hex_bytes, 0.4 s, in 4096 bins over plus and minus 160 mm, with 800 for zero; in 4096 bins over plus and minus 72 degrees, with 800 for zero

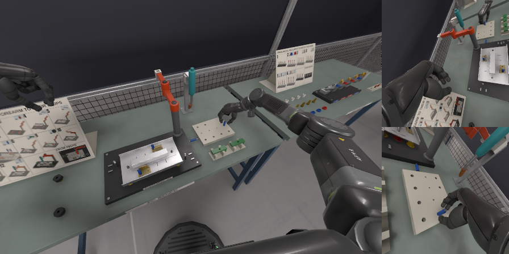R 199 563 566, -8 100 4, -93 -9 36, 22, tips 15 28 125, 24 65 125, 6 65 125, -10 41 66, -21 40 59. L -425 246 318, 0 100 0, -44 0 -90, 12, tips 15 -33 125, 24 -60 126, 6 -61 125, -10 -40 66, -22 -39 60. Base. Head -9 47. Camera 617, 0 73 68, 100 0 0

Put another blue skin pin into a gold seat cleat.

7FF8087FE800800800E5D80086780A8007CC8008027B6801800800800800800800800800800800800800DF3800800800800800800800800800800800800800800800800800800800800
